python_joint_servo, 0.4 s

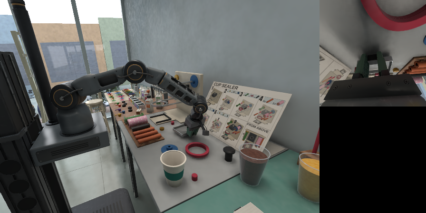R joints 21 69 60 20 61 54, 608 -156 37, -1 32 -95, -100 -5 -1, 23. Torso joints 510. Base. Camera 151 -766 452, 39 87 -32, 90 -43 -7
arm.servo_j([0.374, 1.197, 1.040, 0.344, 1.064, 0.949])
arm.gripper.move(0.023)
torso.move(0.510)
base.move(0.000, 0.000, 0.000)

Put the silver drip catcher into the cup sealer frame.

arm.servo_j([0.331, 1.055, 1.176, 0.375, 1.131, 0.769])
arm.gripper.move(0.013)
